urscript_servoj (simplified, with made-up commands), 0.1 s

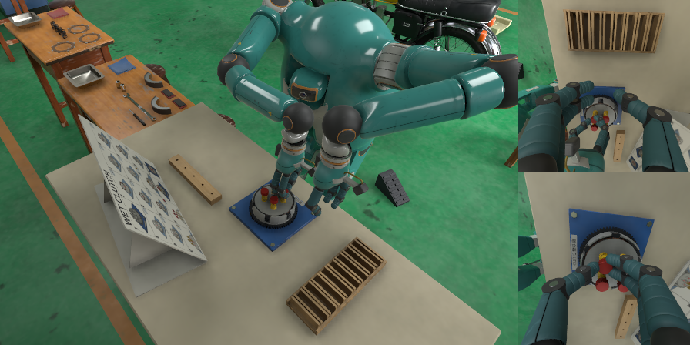R joints 101 -1 -64 68 74 -97 77, 400 198 109, 8 0 -100, 98 18 8, 10, tips 0 -14 144, 12 11 146, -12 14 146. L joints 137 89 -123 110 -68 77 36, 427 347 205, -1 1 -100, 100 -1 -1, 27, tips 0 23 145, 12 -22 146, -12 -22 146. Torso joints 460. Base. Camera 882 630 848, -46 -52 -72, -76 65 1
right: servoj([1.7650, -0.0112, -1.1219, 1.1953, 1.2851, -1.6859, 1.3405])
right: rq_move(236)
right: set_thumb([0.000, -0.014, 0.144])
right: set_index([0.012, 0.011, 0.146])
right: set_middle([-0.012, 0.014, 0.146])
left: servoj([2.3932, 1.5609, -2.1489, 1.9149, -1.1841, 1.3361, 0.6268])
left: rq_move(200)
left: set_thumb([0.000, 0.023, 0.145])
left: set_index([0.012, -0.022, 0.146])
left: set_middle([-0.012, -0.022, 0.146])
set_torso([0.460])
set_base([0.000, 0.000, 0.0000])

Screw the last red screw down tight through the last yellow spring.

right: servoj([1.7719, -0.0621, -1.1032, 1.1170, 1.2657, -1.7265, 1.8320])
right: rq_move(255)
right: set_thumb([0.000, 0.005, 0.135])
right: set_index([0.012, -0.004, 0.139])
right: set_middle([-0.012, -0.003, 0.139])
left: servoj([2.3937, 1.5630, -2.1488, 1.9150, -1.1844, 1.3368, 0.6256])
left: rq_move(199)
left: set_thumb([0.000, 0.024, 0.145])
left: set_middle([-0.012, -0.021, 0.146])
set_base([0.000, 0.000, 0.0003])
